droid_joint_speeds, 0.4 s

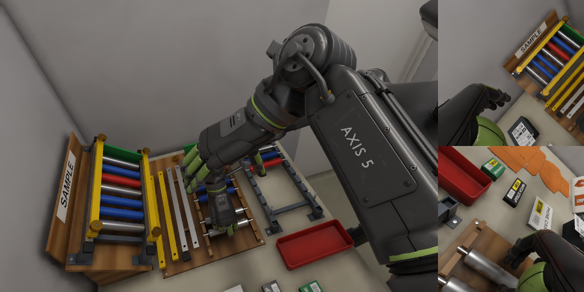R joints 50 19 -53 82 76 -86 -58, 462 -37 51, 3 -10 -99, -27 96 -11, 29, tips 15 25 124, 24 68 126, 7 69 126, -10 41 66, -22 39 60. L joints 124 32 -82 101 89 -97 69, 456 91 459, 0 0 -100, -100 0 0, 96, tips 15 12 123, 21 -106 124, 4 -106 125, -13 -107 122, -28 -104 102. Torso joints 464. Base. Camera 456 355 782, 2 -72 -70, -100 3 -6

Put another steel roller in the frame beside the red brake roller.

[-0.07, -0.01, -0.03, -0.07, -0.06, 0.10, -0.07, 0.70, 0.000, 0.000, 0.000, 0.000, 0.000, 0.000, 0.000, 0.000, 0.000, 0.000, 0.000, 0.000, 0.000, 0.000, 0.000, 0.00, 0.00, 0.00, 0.00, 0.00, 0.00, 0.00, 0.00, 0.000, 0.000, 0.000, 0.000, 0.000, 0.000, 0.000, 0.000, 0.000, 0.000, 0.000, 0.000, 0.000, 0.000, 0.000, 0.000, 0.000, 0.000, 0.000]
